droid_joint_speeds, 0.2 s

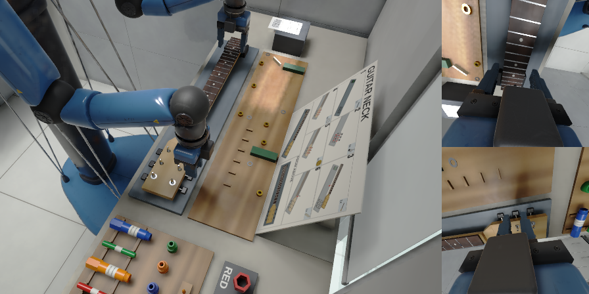R joints -6 5 105 0 -110 7, 457 -176 83, 0 0 -100, -1 -100 0, 23. L joints 18 -3 114 0 -111 -109, 392 320 81, 0 0 -100, -100 1 0, 68. Torso joints 725. Base. Camera 631 -537 742, -16 55 -82, 94 33 3

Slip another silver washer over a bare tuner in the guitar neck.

[-0.33, 0.55, -0.71, 0.00, 0.17, 0.33, 0.75, 0.00, -0.01, 0.02, 0.00, 0.00, 0.00, 0.28, 0.000, 0.000, 0.000, 0.00]
